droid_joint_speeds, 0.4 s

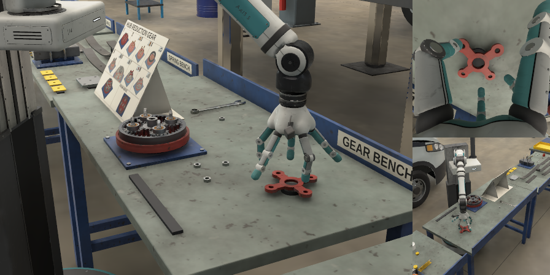R joints 13 73 59 0 49 -138, 719 -150 63, -1 0 -100, -57 82 1, 109, tips 0 -65 147, 110 -36 132, 36 49 147, -36 49 147, -109 -36 132. Torso joints 864. Base. Camera 740 -1302 584, -17 91 -37, 98 18 -2

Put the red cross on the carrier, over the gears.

[0.02, 0.33, -0.53, 0.00, 0.20, -0.08, 0.32, 0.000, 0.000, 0.000, -0.002, 0.000, 0.002, 0.000, 0.000, 0.000, 0.000, 0.000, 0.000, 0.000, 0.000, 0.000, 0.000, 0.000, 0.000, 0.000]
